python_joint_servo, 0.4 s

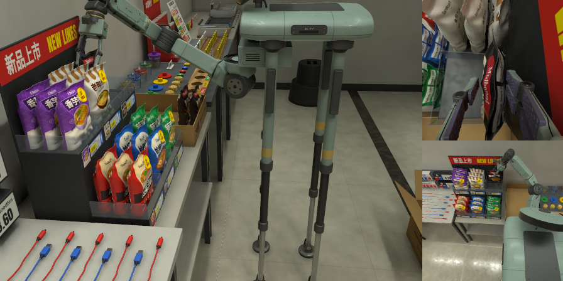R joints 16 114 -59 67 -67 96 -27, 730 300 1187, 9 50 -86, 99 2 12, 46. Torso joints 600. Base. Camera 122 1597 1568, 13 -88 -46, -99 -13 -3
arm.servo_j([0.284, 1.989, -1.038, 1.176, -1.174, 1.678, -0.478])
arm.gripper.move(0.046)
torso.move(0.600)
base.move(0.000, 0.000, 0.000)

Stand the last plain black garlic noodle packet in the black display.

arm.servo_j([0.295, 2.067, -0.995, 1.062, -1.135, 1.771, -0.526])
arm.gripper.move(0.045)
